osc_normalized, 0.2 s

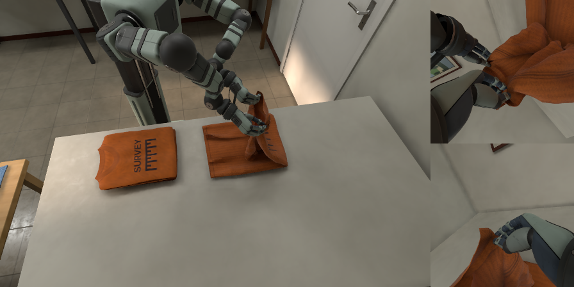R 581 -183 1018, 77 48 -41, 52 -85 -1, 1, tips 13 34 103, 17 48 105, 2 47 105, -11 44 103. L 516 -64 1015, 74 47 -48, -53 85 1, 0, tips 15 -38 102, 18 -51 106, 1 -47 105, -11 -42 102. Base. Camera 623 -719 1701, -21 49 -84, 93 38 -2

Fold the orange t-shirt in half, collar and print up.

[0.086, 0.104, 0.002, -0.004, -0.005, 0.025, 1.00, 0.000, 0.000, 0.000, 0.000, 0.000, 0.000, 0.000, 0.000, 0.000, 0.000, 0.000, 0.000, 0.075, 0.091, 0.000, 0.001, 0.002, 0.025, 1.00, 0.000, 0.000, 0.000, 0.000, 0.000, 0.000, 0.000, 0.000, 0.000, 0.000, 0.000, 0.000, -0.069, -0.035, -0.025]
